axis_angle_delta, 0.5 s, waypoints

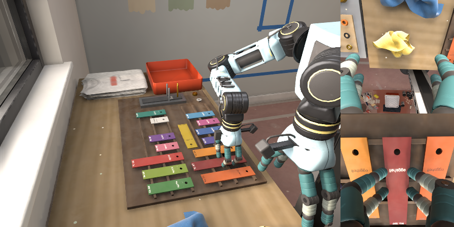R 363 -74 836, 0 0 -100, 4 100 0, 30, tips 19 -23 131, 19 23 131, -19 23 131, -19 -23 132. L 418 260 1071, 0 0 -100, 0 -100 0, 112, tips 19 66 131, 19 -66 131, -19 -66 131, -19 66 131. Base. Camera 704 509 1434, -20 -82 -54, -97 25 -1

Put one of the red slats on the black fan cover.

right position: 0.1 -0.2 3.6; gripper: 0.7; thumb: 0.0 1.0 -0.3; index: 0.0 -1.4 -0.4; middle: 0.0 -1.3 -0.4; ring: 0.0 1.5 -0.5
left position: 0.0 0.0 0.0
base: 0.0 0.0 0.0
